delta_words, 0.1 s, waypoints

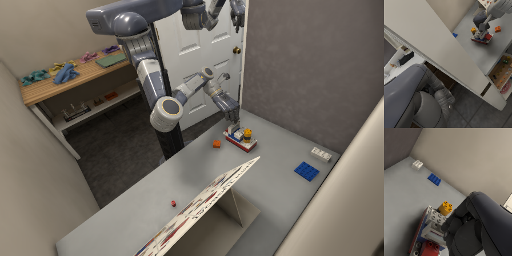R 121 548 614, 18 96 -21, 59 -28 -76, 0, tips 21 44 80, 17 49 125, 6 43 74, -10 40 66, -22 38 60. L 201 302 1048, 1 100 0, -33 1 95, 0, tips 21 -44 80, 17 -48 125, 6 -43 75, -10 -41 66, -23 -38 59. Base. Camera 651, -9 67 73, 99 13 0

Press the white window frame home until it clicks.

R up 10 tipaway 1 tipleft 1t501500500i500500500m500500500r500500500l500500501 L right 2 near 1 tipaway 0t501499500i500500500m500500500r500500500l500500500 B500500500
